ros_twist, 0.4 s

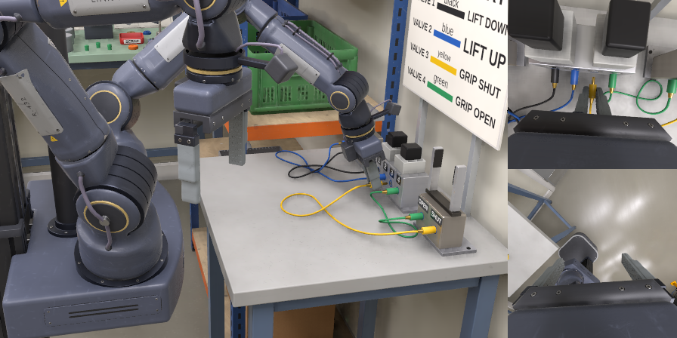R 182 -431 330, 0 0 -100, -60 -80 0, 110. L 613 63 49, 34 0 -94, 1 -100 0, 13. Base. Camera 66 -1150 663, 20 89 -41, 98 -22 1

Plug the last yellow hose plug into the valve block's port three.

right_twist: {linear: {x: 0.000, y: 0.000, z: 0.000}, angular: {x: 0.00, y: 0.00, z: 0.00}}
right_gripper: {position: 0.110}
left_twist: {linear: {x: 0.003, y: -0.001, z: -0.001}, angular: {x: 0.00, y: 0.00, z: 0.00}}
left_gripper: {position: 0.000}
cmd_vel: {linear: {x: 0.000, y: 0.000}, angular: {z: 0.000}}
